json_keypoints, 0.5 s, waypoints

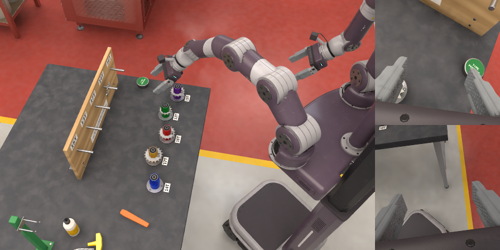R 312 -144 215, 49 52 -70, 72 -69 -2, 94. L 654 286 132, 38 55 -75, 86 -51 6, 84. Base. Camera -171 842 1252, 43 -38 -82, -64 -77 3
{"right": {"points": [253.6, -206.1, 298.9, 270.8, -104.1, 215.6, 352.9, -183.3, 213.6]}, "left": {"points": [609.2, 220.6, 221.9, 699.0, 260.1, 135.5, 609.9, 312.8, 129.2]}, "base": [0.0, 0.0, 0.000]}

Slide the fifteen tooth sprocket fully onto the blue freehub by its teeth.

{"right": {"points": [253.5, -206.2, 298.9, 270.8, -104.2, 215.6, 352.8, -183.4, 213.7]}, "left": {"points": [617.2, 180.7, 236.3, 682.5, 199.1, 123.9, 583.5, 238.9, 123.6]}, "base": [0.1, -0.1, 0.000]}
